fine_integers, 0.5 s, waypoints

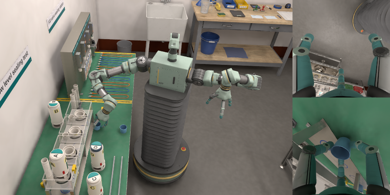R 442 -408 51, 16 -43 -89, 66 71 -23, 46, tips 0 -31 146, 27 16 146, -27 15 146. L 304 400 389, 0 0 -100, -26 -97 0, 142, tips 0 82 147, 71 -41 147, -71 -41 147. Base. Camera 1635 355 1447, -74 -24 -63, -35 94 5
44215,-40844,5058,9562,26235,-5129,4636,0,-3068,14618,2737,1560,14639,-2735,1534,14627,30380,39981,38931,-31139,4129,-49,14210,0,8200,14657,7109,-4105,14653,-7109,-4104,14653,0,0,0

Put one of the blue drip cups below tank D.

44792,-42732,4111,9562,26232,-5129,3179,0,-2649,14533,2238,1242,14505,-2114,1090,14429,30371,39975,38936,-31130,4126,-58,14210,0,8201,14656,7109,-4105,14653,-7109,-4104,14653,-5,-9,-4
